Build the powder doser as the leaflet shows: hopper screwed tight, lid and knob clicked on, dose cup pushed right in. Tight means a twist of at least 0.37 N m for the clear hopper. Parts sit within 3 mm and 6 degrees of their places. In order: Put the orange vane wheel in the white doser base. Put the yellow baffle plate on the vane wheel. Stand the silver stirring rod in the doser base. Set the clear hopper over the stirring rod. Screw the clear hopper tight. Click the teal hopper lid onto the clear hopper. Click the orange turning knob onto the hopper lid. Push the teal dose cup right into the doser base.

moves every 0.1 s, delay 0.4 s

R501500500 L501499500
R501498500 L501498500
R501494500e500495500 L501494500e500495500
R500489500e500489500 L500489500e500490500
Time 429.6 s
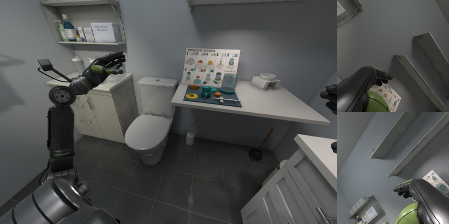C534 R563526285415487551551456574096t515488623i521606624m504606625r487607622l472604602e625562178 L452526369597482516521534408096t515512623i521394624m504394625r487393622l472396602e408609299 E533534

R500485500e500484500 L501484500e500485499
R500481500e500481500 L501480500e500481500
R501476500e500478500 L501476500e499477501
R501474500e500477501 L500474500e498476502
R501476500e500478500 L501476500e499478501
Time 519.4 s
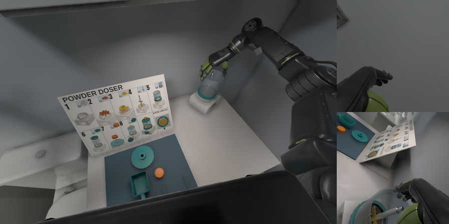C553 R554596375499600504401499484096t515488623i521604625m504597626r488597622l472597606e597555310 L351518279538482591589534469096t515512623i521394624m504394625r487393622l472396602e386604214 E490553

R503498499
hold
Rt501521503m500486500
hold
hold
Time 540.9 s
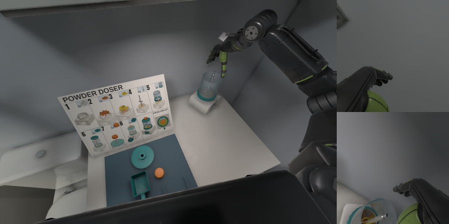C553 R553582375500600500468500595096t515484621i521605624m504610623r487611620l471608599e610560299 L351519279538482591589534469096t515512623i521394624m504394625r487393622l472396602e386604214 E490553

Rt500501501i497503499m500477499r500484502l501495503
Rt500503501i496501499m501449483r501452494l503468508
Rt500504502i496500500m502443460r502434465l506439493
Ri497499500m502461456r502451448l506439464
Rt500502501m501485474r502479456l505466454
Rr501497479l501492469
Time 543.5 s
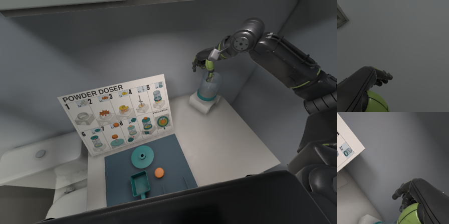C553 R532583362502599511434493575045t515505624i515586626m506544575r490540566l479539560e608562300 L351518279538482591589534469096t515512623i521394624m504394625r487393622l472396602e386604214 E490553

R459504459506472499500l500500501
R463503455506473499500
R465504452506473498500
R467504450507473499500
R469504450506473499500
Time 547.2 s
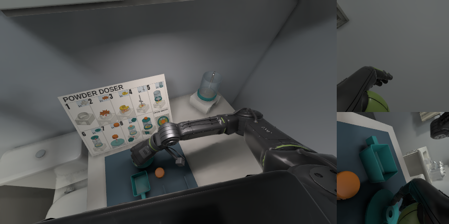C553 R469639289473591531425500434022t515520625i515571626m506544574r490540567l478539560e572596308 L351518279538482591589533469096t515512623i521394624m504394625r487393622l472396602e387604214 E490553

R501501500i501490499
Rt500508499i501491498r500500499
Rt502522495i503482494m500500497r500500497l501500498
Rt503533489i505473487
Rt504536487i506470484m500500497r500500497l501500497
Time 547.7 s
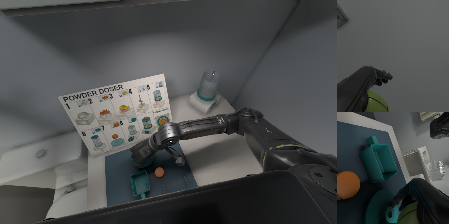C553 R469639289473591531425500434017t515522625i515563627m507544574r490540567l478539560e572596308 L351518279538482591589534469096t515512623i521394624m504394625r487393622l472396602e386604214 E490553

Ri506468484m500500497r500500497
Rm500500497r500500497l501500497
Ri506468485m500500497r500500497
R501499500
R501489500m500500497r500501497l500500498
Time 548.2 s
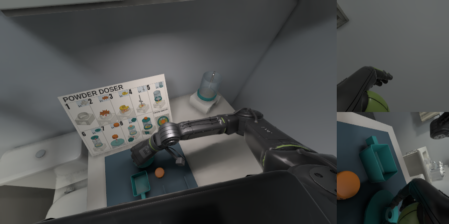C553 R469639289473591531425500434013t515524624i516560626m507544571r490540563l479539557e572596308 L351518279538482591589534469096t515512623i521394624m504394625r487393622l472396602e386604214 E490553

R501475500t503530490i506470486m500500497l500500498e496487510
R500461499t502521494i504477491m500500497r500501497l500500498
R500451499t501516496i503482494m500500497l500501498
R500443499r499501498
R502438501t501518495i503480493m500501498
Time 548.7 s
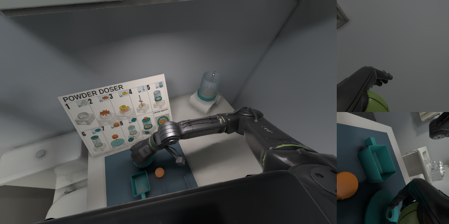C553 R469636289474591531425500434013t515525624i515561626m507544567r490541559l479540554e572595308 L351518279538482591589533469096t515512623i521394624m504394625r487393622l472396602e387604214 E490553

R507437506500502500500t501522494i504477491r499501499l500501499
R513441513500505500500t502525493i505474490r500502499
R525453524500510500500t502527492i505472488
R536466534500513500500t502530490i506469486r500501500
R543478541500515500500t503533488i507467484
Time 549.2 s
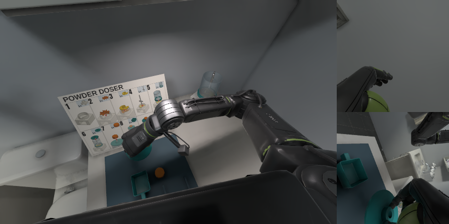C553 R470608290473591531425501434014t516524624i515561626m507545563r490542556l479541551e568582317 L351518279538482591589533469096t515512623i521394624m504394625r487393622l472396602e387604214 E490553

R544487544500516500500
R545491545500517500500
R544491545500517500500
R545490545500517499500t502526492i505473489l500501500
R545491544500516499500t501517496i503481494m500500499r500500499
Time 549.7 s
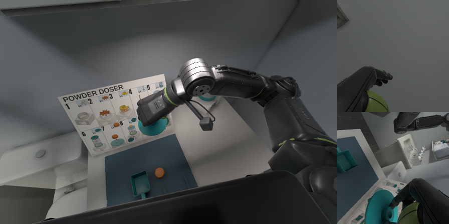C553 R486588306481591536412500452013t515524624i515561626m507545563r490543556l478541551e583567316 L351518279539482591589534469096t515512623i521394624m504394625r487393622l472396602e386604214 E490553

R545491545501516500500t501516496i503482494
R544491544501516500500t501518496i503480493e522489481
R545490544500517499500t501517496i503482493
R545490545500517499500m500500501
R545490545501517500500t501519495i503481493
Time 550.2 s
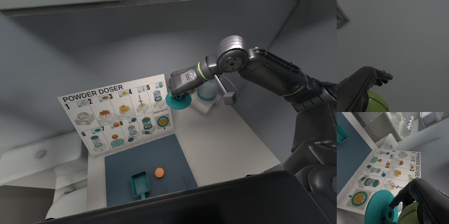C553 R510584332493592540402500481014t515524625i515561627m507545562r490543555l478542551e604563304 L351518279538482591589533469096t515512623i521394624m504394625r487393622l472396602e386604214 E490553

R543490544501516500500
R541491541501515499500t501518496i503483494
R537492537501514499500t501521495i503480493
R531495531501512500500t502524493i504477491
R524498524500509500500t502527492i505474489
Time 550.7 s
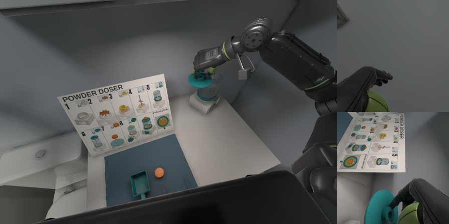C553 R534579356505592540401500512014t515524625i515561626m507545563r490543555l478542551e612559296 L351518279538482591589533469096t515512623i521394624m504394625r487393622l472396602e386604214 E490553

R516503516500506500500t502524493i505475490
R510507509501504499500t501517496i503482494
R505506503
hold
Rt501517496
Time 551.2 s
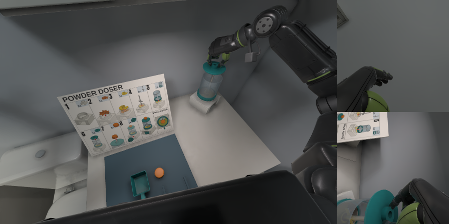C553 R551577374514592538406501533014t515524625i515561626m507545563r490543555l478542551e612558296 L351518279538483591589534469096t515512623i521394624m504394625r487393622l472396602e386604214 E490553

hold
R501499499
hold
R501500498500500501500
R501502497
R502504497501500502500
R502504498
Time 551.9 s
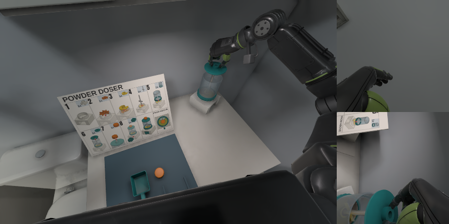C553 R552579376516591538406501535014t515524625i515561626m507545563r490543555l478542551e612559296 L351518279538482591589534469096t515512623i521394624m504394625r487393622l472396602e386604214 E490553

R501505498
R501505499
R501505499
R501504499
R500505499
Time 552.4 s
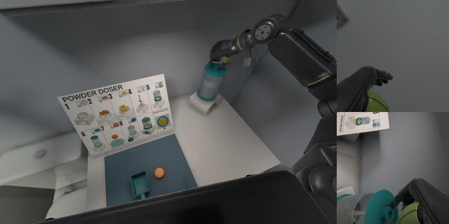C553 R553581375514591539406499535014t515524625i515561626m507545563r490543555l478542551e614560295 L351518279538482591589534469096t515512623i521394624m504394625r487393622l472396602e386604214 E490553

R500505499
R501505498
R501504498
R501504499
R500504499
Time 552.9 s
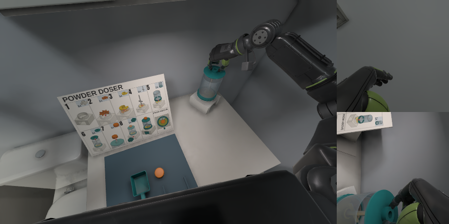C553 R553584375514591539407499535014t515524625i515561626m507545563r490543555l478542551e614561294 L351518279538482591589534469096t515512623i521394624m504394625r487393622l472396602e386604214 E490553

R500505499
R500505499
R501505499
R501504499
R501504499
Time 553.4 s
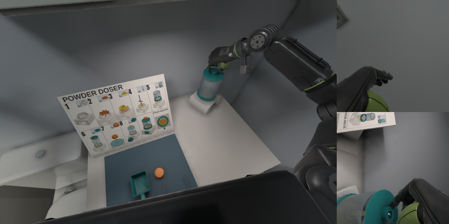C553 R553587375514591539406499535014t515524625i515561626m507545563r490543555l478542551e614562294 L351518279538482591589534469096t515512623i521394624m504394625r487393622l472396602e386604214 E490553

R500504499
R500503499
R501499499t500518495i503481493
Rt501520494i504479492
hold
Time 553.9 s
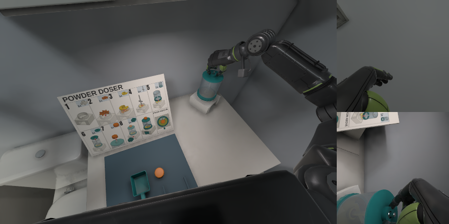C553 R553590375514591539406499535014t515524625i515561626m507545563r490543555l478542551e614562293 L351518279538482591589534469096t515512623i521394624m504394625r487393622l472396602e386604214 E490553

Rt501520495
hold
hold
Ri502480493
R500502499t502523494i503478491
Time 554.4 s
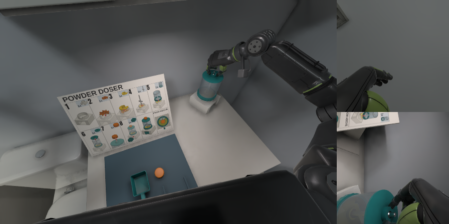C553 R553590375514591539407499535014t515524624i517561626m507545563r490543555l478542551e615563293 L351518279538482591589534469096t515512623i521394624m504394625r487393622l472396602e386604214 E490553

R501504499
R501506499t502525493i503476490
R501510498t502529491i501472488r500500501
R501511499t504534488i503469485
R502512500t507538485i507467483
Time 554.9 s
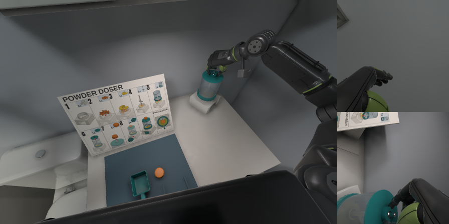C553 R553590376513591539407498536014t516524625i518561626m507545563r490543555l478542551e615563293 L351518279538482591589534469096t515512623i521394624m504394625r487393622l472396602e386604214 E490553

R502515501t508541483i508463480
R502517501t507543481i509459476
R502519501
R502521501
R501501503500500500500
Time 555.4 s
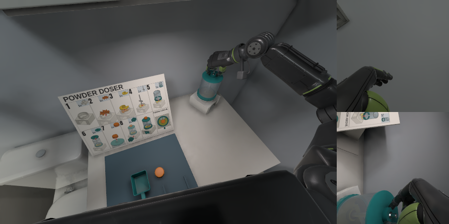C553 R552591376513591540407497535014t513524624i515560626m507545563r490543556l478542551e615563293 L351518279538482591589534469096t515512623i521394624m504394625r487393622l472396602e386604215 E490553

R501501502498500499500
hold
hold
hold
hold
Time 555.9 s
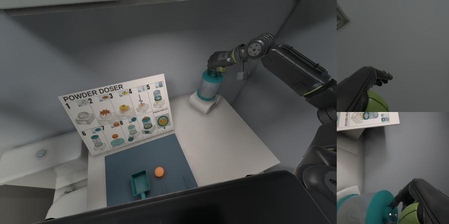C553 R552591376512590541407496535013t513524624i516560626m507545563r490543556l478542551e615563293 L351518279538482591589534469096t515512623i521394624m504394625r487393622l472396602e386604215 E490553

R500502500t506539484i508462479
Rt502519495i503481493
R500501500500500500500t500499500i500501500
R500499500t500498500i500503500
R500490498500499500500t500497500i499505500
R498481494500497500500t501491499i500515499m500500502r500499502l500499501
